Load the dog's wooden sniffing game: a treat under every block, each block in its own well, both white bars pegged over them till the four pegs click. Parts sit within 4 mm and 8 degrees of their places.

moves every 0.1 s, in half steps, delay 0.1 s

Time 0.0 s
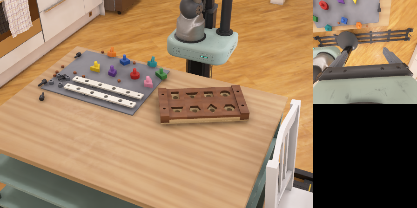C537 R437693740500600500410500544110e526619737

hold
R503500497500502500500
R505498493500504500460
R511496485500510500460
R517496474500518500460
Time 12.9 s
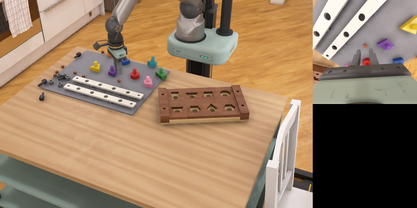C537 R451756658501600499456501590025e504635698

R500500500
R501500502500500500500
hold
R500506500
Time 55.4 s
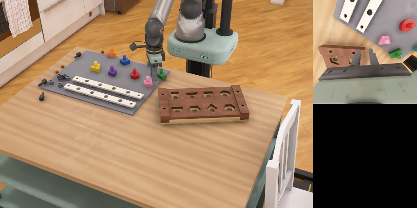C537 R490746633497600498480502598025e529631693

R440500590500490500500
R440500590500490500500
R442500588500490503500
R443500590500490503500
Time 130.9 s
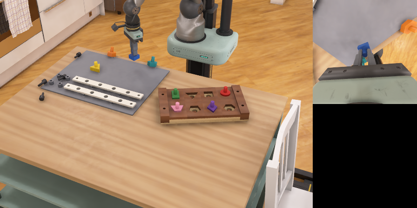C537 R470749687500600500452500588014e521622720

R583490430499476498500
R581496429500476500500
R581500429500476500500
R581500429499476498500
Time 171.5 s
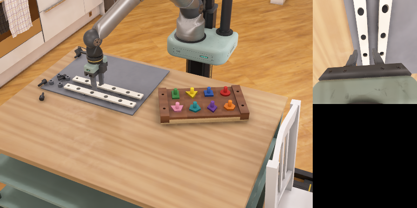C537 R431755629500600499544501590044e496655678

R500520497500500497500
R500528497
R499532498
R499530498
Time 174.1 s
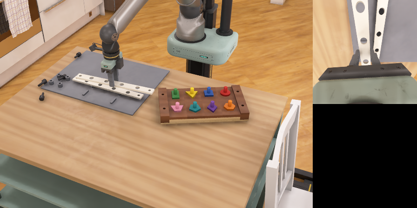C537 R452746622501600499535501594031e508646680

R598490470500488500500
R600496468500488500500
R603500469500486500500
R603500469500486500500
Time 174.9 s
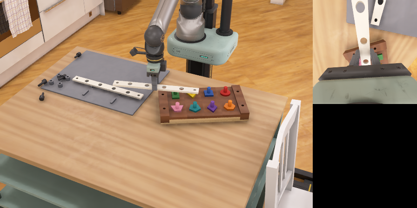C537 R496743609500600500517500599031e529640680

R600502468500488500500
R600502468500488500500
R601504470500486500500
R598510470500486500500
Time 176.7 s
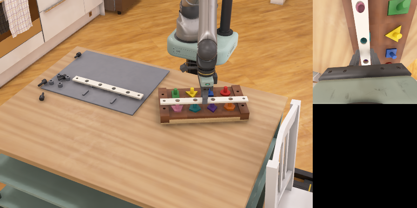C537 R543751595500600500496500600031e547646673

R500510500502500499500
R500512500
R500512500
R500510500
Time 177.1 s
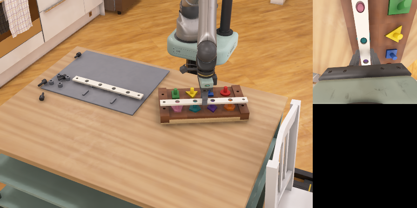C537 R543753595501600500496500600031e547647672

R500510500
R500512500
R501512502
R500510500
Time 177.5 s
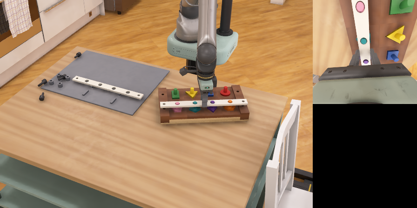C537 R543755595501600500496500600031e547648671

R500510500
R500512500
R500510500
hold
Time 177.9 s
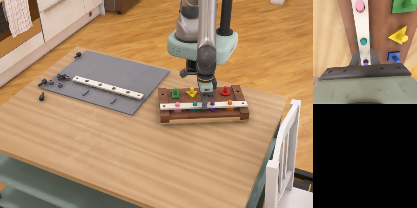C537 R543758595501600500496500600031e547649670

hold
R500500500500500500510
hold
hold
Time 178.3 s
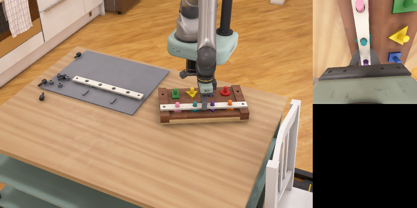C537 R543758595501600500496500600039e547649670

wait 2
R500498500
R500494500
R500486500
R498476501
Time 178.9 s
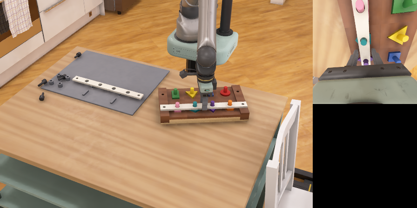C537 R543757595501600500496500600041e547649670

R491468505
R479464510500502500500
R459464520500506500500
R440464529500508500503
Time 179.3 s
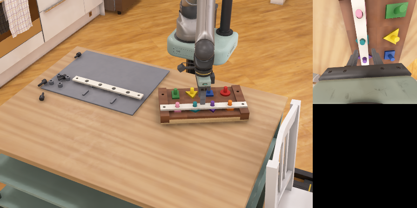C537 R539750597501600500497500600041e546646673

R422470536501510502500
R411478541501512502500
R405484546500514500500
R402488546500514500500
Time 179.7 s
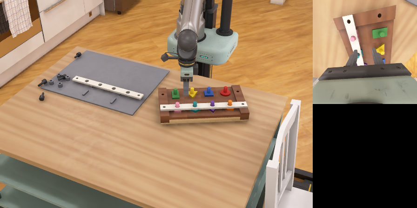C537 R522744605500600500506500600044e540640680

R402496546500514500500
R402500546501514502500
R402500549501514502500
R402498546498514501500
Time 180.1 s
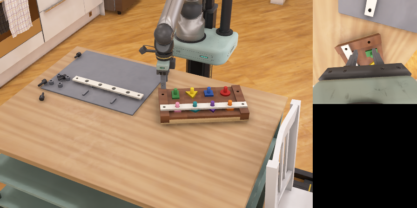C537 R500743615500600500517500599044e532636684

R402500546498514501500
R402500546501512502500
R403502547501512502500
R400502547500514500500
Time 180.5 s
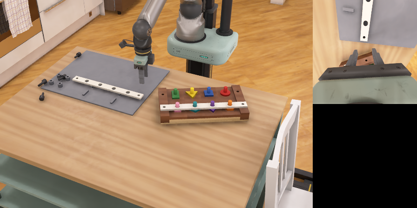C537 R478743625499600500526500596044e524635687

R402508546500514500500
R405516543500514500500
R411526544500512500500
R412534542500512503500
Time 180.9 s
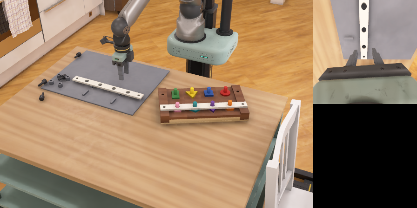C537 R457746635500600500536500593044e514638687

R422538536500512503500
R436534530500510500500
R455524521500506500500
R475516514
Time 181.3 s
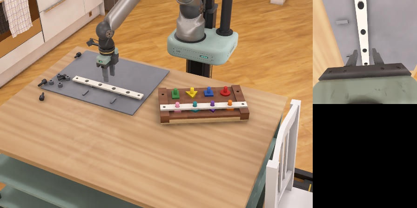C537 R441753643499600500544500590044e504643685

R488508505
hold
R500500500
hold
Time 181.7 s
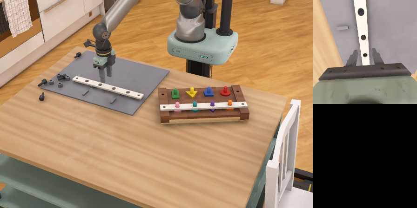C537 R439755644499600500544500590044e501645685

hold
R500504500
R499510498
R499522498
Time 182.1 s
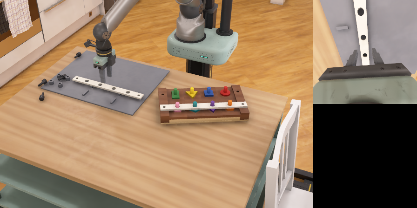C537 R439756644499600500544500590044e501645685

R499534498500500497500
R500538500
R500536500
R502526499
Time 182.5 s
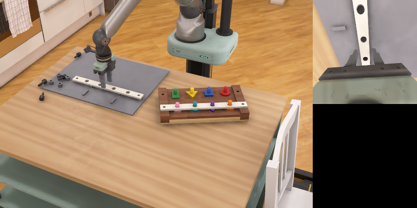C537 R439763644500600500544500590044e499648683

R500518500
R500508500
hold
hold
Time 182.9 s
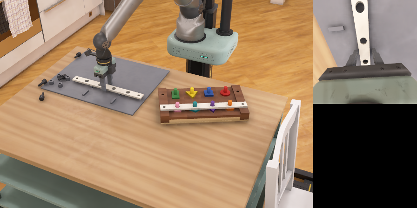C537 R439766643500600500544500590044e498650681

R500500500500500500460
R500500500500500500460
R500500500500500500468
hold
R500498500
R500496500
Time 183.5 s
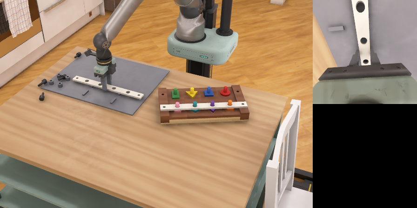C537 R439766643500600500544500590031e498650681

R500490500
R504480499
R510470496
R524458495502496499500
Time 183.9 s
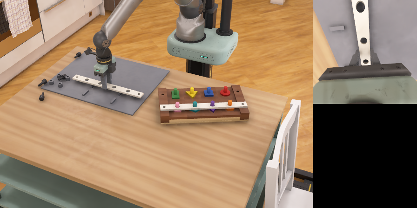C537 R439764643500600500544500590031e499649682

R542450490502494499500
R560444487500492500500
R573444484500490500500
R584448480500488500500
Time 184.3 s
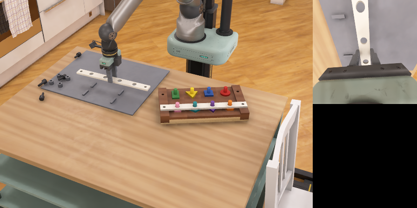C537 R448753641500600500540499592031e506642686

R591458479500488500500
R595472478500488500500
R599484477500486500500
R601492476502486499500
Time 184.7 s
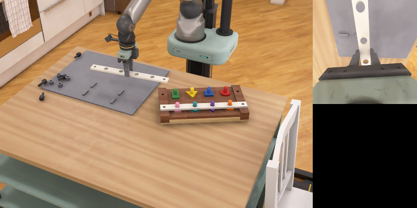C537 R467744637500600500532500595031e519634691

R604498476502486499500
R605500474500486500500
R605500474500484500500
R604500476499484498500
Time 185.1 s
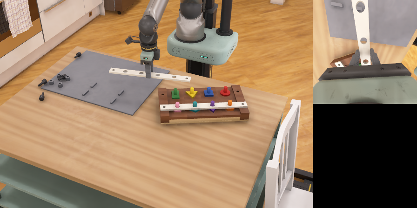C537 R490743632500600501521499598031e528631694

R604502476499486498500
R604500476500486500500
R605502474500486500500
R604506476500486500500
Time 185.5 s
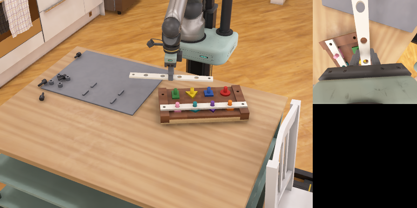C537 R513743627500600500510500599031e536629695

R598510478499486498500
R585516479499488498500
R568520483500490500500
R549524489500494500500
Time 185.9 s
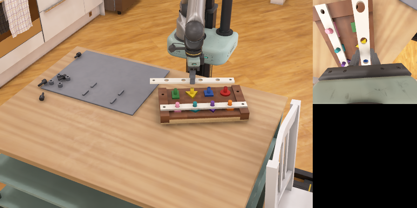C537 R534745622500600500500500600031e543631692

R529522493500496500500
R511516498
R503508500
R500504500
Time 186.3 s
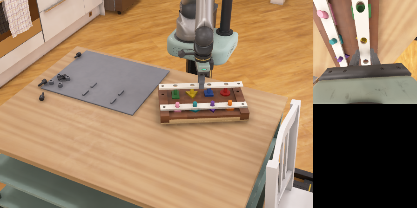C537 R542750620500600500496500600031e546633689

hold
hold
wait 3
R500502500
R500508500
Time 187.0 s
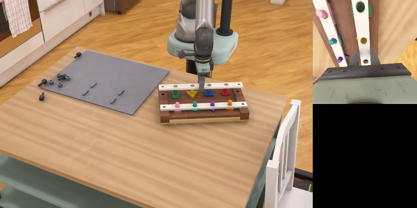C537 R542751620500600500496500600031e546633689

R500512500
R501512502
R500510503
R500510500
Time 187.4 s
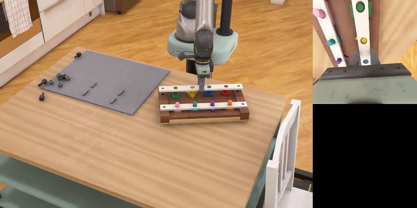C537 R542753620500600500496500600031e546634688

R499512498
R500512500
R500510500
R500510500
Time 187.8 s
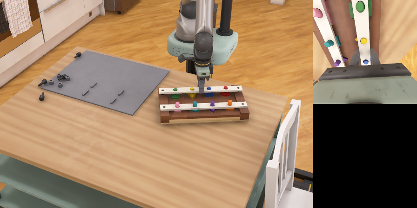C537 R542756620500600500496500600031e546635686

R500510500
R500512500
R500510500
R500506500
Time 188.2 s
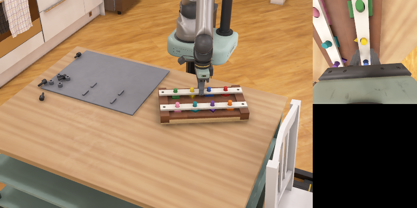C537 R542758620500600500496500600031e546636685

hold
hold
R500500500500498500510
hold
hold
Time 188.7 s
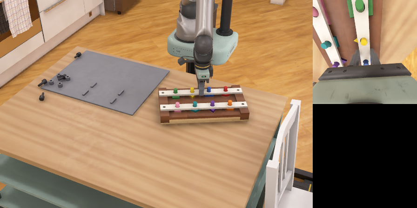C537 R542758620500600500496500600031e546636684

hold
hold
R500496500
R500488500
R497478500
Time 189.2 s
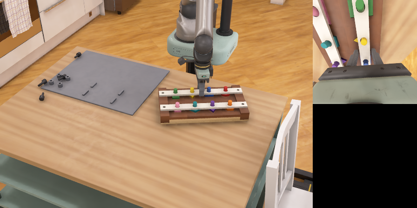C537 R542758620500600500495500600041e546636685

R493472501
R484466503
R467464508500500503500
R447466512500498503500
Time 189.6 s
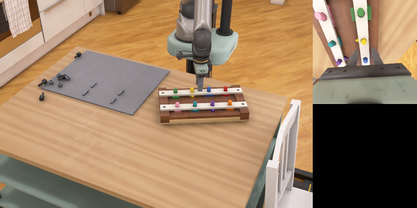C537 R539751621500600500495500600041e545633688

R427470516500496503493
R411474520498496504500
R404480521498496504500
R399488522498494504500
